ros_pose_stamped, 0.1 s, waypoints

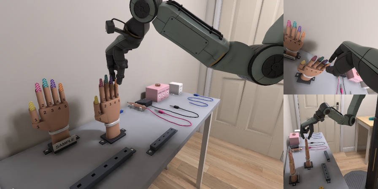R 376 595 237, 12 6 -99, 90 41 14, 7, tips 19 38 149, 21 75 150, 8 53 85, -13 49 78. Base. Camera -157 622 349, 92 -21 -32, -23 -97 -2
pose: {position: {x: 0.3757, y: 0.5946, z: 0.2375}, orientation: {x: 0.541, y: 0.838, z: 0.059, w: 0.035}}
gripper: {position: 0.0067}
thumb: {thumb_x: 0.0192, thumb_y: 0.0381, thumb_z: 0.1488}
index: {index_x: 0.0208, index_y: 0.0750, index_z: 0.1502}
middle: {middle_x: 0.0082, middle_y: 0.0527, middle_z: 0.0853}
ring: {ring_x: -0.0133, ring_y: 0.0487, ring_z: 0.0778}
base: {forward: 0.0000, left: 0.0000, turn_left: 0.000}

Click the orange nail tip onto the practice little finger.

pose: {position: {x: 0.3632, y: 0.5823, z: 0.2697}, orientation: {x: 0.538, y: 0.840, z: 0.061, w: 0.037}}
gripper: {position: 0.0253}
thumb: {thumb_x: 0.0192, thumb_y: 0.0244, thumb_z: 0.1486}
index: {index_x: 0.0195, index_y: 0.0884, index_z: 0.1500}
middle: {middle_x: 0.0082, middle_y: 0.0524, middle_z: 0.0875}
ring: {ring_x: -0.0133, ring_y: 0.0489, ring_z: 0.0792}
